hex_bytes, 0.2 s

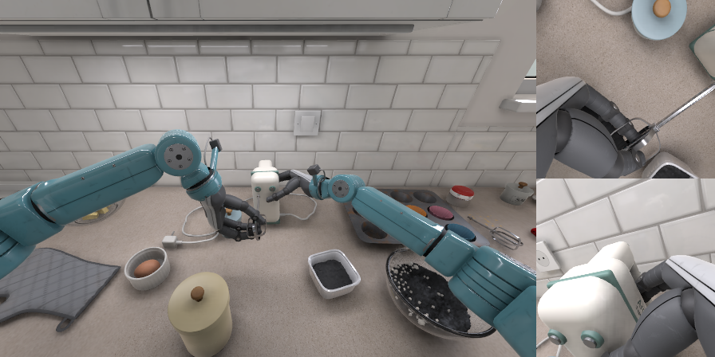R 8 352 510, -88 47 0, 0 0 100, 69, tips 15 4 125, 20 89 128, 4 88 125. L -24 322 333, 88 47 6, 46 -88 5, 5, tips 14 -34 124, 21 -56 125, 3 -53 124. Base. Head 0 31. Camera 468, 0 52 85, 100 0 0

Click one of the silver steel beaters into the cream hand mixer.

8008008008008008006FD8008008008008008008008008008287FD7F97F37F87F2FFF800800800800800800800800800800800800800800
